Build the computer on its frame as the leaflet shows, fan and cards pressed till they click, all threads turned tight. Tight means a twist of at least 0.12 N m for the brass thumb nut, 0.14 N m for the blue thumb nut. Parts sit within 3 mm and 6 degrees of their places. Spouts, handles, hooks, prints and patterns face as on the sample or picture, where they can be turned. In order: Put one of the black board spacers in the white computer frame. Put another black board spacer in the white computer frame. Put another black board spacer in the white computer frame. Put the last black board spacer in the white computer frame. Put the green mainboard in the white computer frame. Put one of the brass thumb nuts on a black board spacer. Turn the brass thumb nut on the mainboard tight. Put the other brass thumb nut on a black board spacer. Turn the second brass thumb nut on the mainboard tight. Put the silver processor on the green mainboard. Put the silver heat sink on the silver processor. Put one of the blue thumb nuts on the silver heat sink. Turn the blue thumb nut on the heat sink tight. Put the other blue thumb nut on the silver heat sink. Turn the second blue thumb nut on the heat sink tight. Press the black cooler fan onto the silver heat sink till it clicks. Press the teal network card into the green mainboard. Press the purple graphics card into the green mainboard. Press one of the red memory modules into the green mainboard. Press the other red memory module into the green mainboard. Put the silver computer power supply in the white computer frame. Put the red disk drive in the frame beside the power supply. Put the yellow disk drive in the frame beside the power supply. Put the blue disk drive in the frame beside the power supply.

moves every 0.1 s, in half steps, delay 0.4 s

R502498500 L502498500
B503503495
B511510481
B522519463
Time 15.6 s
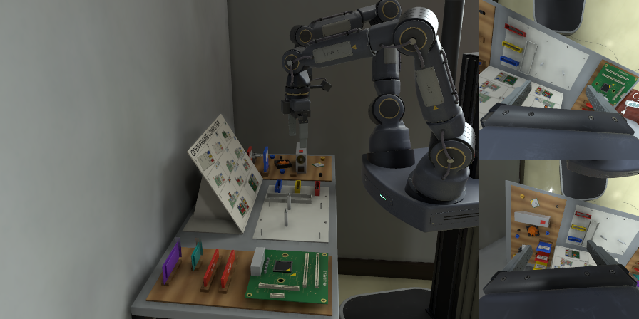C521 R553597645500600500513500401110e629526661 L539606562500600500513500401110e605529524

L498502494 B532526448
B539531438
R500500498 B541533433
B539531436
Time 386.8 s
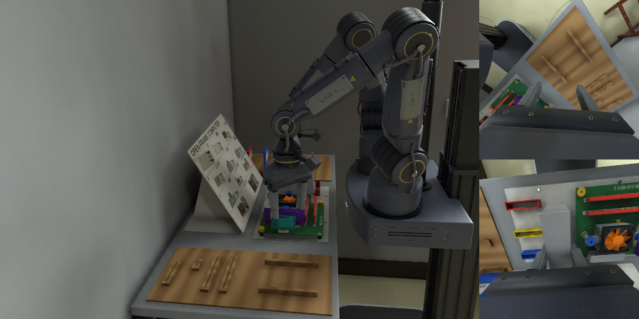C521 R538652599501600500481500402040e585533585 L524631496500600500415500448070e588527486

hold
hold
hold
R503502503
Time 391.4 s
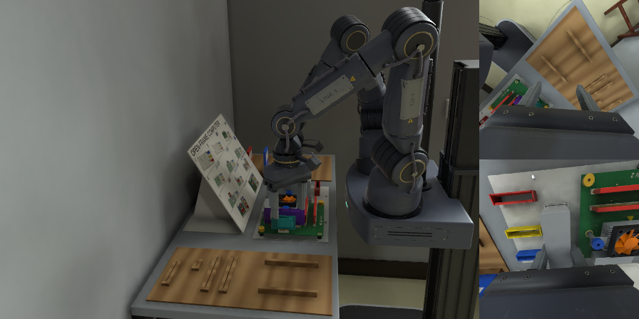C521 R536659600490600502481500402040e581534585 L524631496500600500415500448070e587527486

hold
R503486501
R504474501
R506454500
R507442502e556480496
R503444508500496500500e548482505
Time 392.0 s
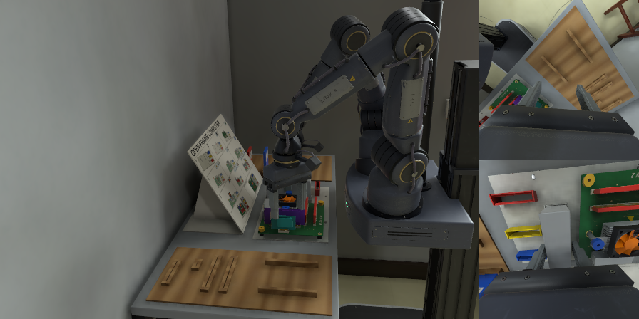C521 R536660600491600502481500402050e581535585 L524631496500600500415500448070e587527486

R496452518500488500473e530484520
R486462539499474498500e505484540
R476466559499460498500
R464472582501448496500
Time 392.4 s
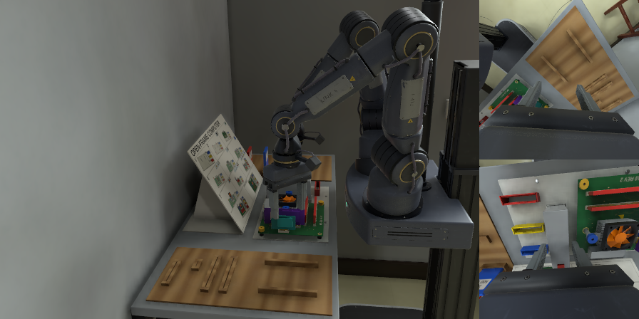C521 R537651600490600502481500402050e589531585 L524631496500600500415500448070e587527486

R455476593501438497500
R453480598501434497500
R454480602501432497500
R455480604503432497500e458514569
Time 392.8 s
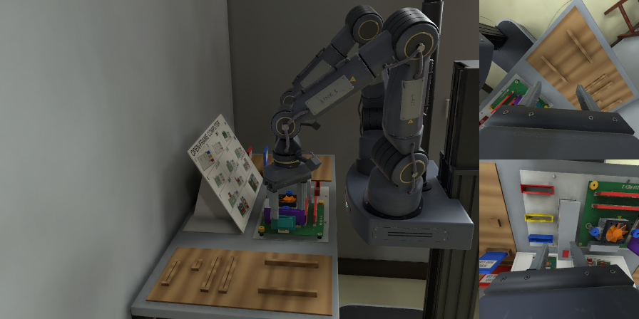C521 R534643607491600500499500400035e592528593 L524631496500600500415500448070e587527486

R453480600503434497500e458518558
R453480600503432497500e458522556
R453480600504432499500e460526556
R455482598504434499500
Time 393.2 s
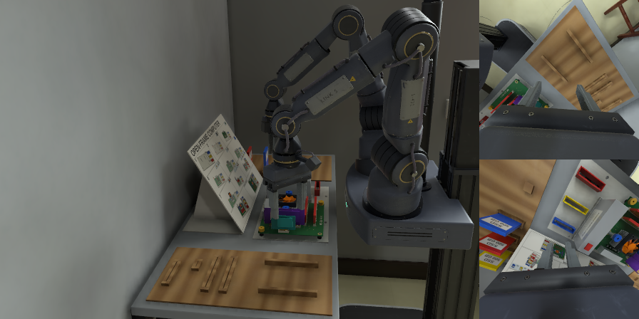C521 R524638627495600497544500410023e583528611 L524631496500600500415500448070e588527486

R457484592504438499500
R464496575504450499500
R475508557503462501500
R486522532503476501500
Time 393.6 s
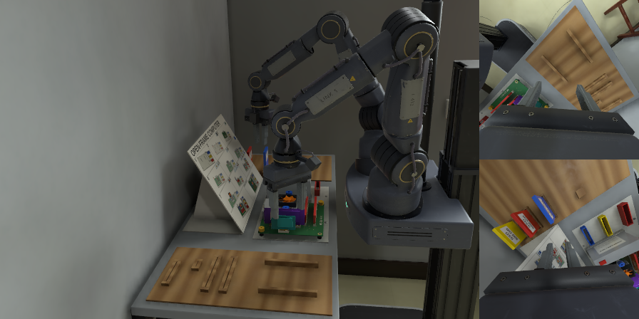C521 R514634648498600497581500441023e575532624 L524631496500600500415500448070e588527486

R492532520503486501500
R498536507
R501534502
R502524499
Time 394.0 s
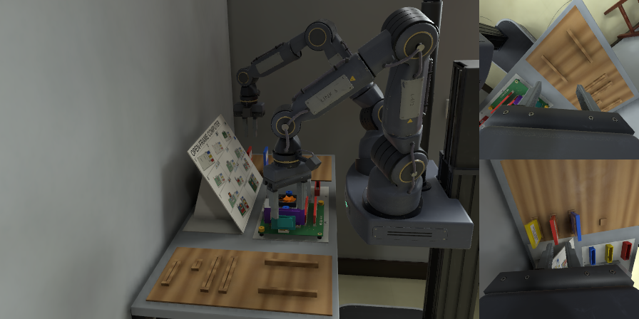C521 R506633664500600499597500474023e568538633 L524631497500600500415500448070e588527486

R502514499
hold
hold
hold
